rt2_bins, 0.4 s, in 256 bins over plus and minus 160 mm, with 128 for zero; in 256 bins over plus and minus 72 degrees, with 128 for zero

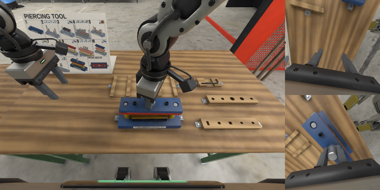R 317 -28 993, 0 0 -100, -91 42 0, 27. L 358 291 1013, 0 0 -100, -100 0 0, 62. Base. Head 0 52. Camera 114 1 1285, 62 0 -79, 0 -100 0

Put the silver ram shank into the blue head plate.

0 128 128 128 128 128 127 164 128 128 128 128 128 128 111 128 128 128 128 128
